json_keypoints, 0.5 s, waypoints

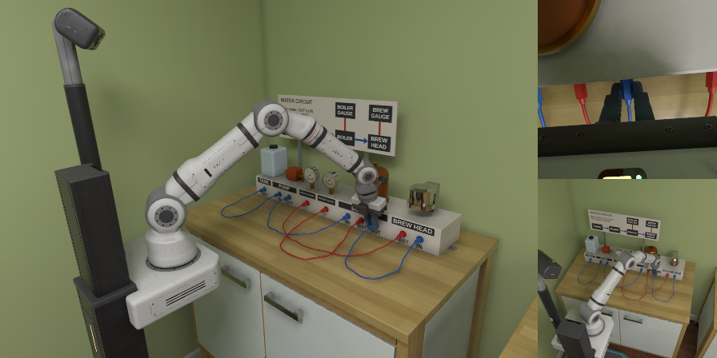R 677 -300 47, 26 0 -96, 0 -100 0, 14. Base. Camera -395 -968 652, 63 71 -32, 73 -68 -5
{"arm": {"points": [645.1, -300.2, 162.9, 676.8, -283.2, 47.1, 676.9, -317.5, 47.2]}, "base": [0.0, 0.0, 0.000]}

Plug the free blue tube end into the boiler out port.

{"arm": {"points": [662.2, -299.6, 161.0, 696.7, -290.2, 46.0, 696.8, -310.4, 46.1]}}
